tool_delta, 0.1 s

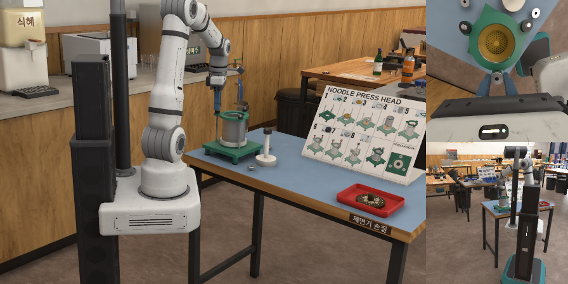R 29 461 1816, 0 100 0, -14 0 -99, 29. Base. Camera 656, 1 32 95, 100 -3 0

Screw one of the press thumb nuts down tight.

R501500500499501562471 B500500500
